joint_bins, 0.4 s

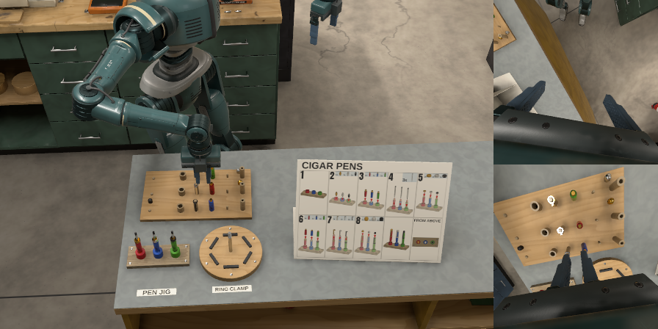R joints 94 75 -107 107 -93 78 -95, 404 -387 131, 0 -1 -100, 80 60 -1, 20. L joints 120 32 -101 87 -65 97 -126, 479 149 375, 0 0 -100, 0 100 0, 110. Torso joints 490. Base. Camera 1190 -1234 1441, -40 54 -74, 81 58 -1

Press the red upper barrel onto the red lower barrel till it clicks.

111 114 123 139 113 111 157 46 128 128 128 128 128 128 128 255 128 128 128 128
